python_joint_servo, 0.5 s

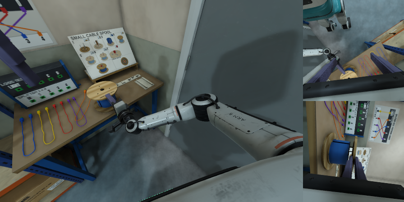R joints 65 11 -106 82 -39 -57 -153, 624 100 114, 90 43 0, 0 -1 100, 9. L joints 153 41 -120 96 -45 102 -133, 380 231 404, 0 0 -100, 0 100 0, 128. Torso joints 368. Base. Camera 148 -22 518, 67 -19 -72, -28 -96 0
right.servo_j([1.126, 0.186, -1.851, 1.437, -0.685, -1.002, -2.668])
right.gripper.move(0.009)
left.servo_j([2.665, 0.720, -2.093, 1.667, -0.784, 1.785, -2.325])
left.gripper.move(0.128)
torso.move(0.368)
base.move(0.000, 0.000, 0.000)

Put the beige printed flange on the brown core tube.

right.servo_j([1.092, 0.165, -1.861, 1.382, -0.725, -1.002, -2.632])
right.gripper.move(0.000)
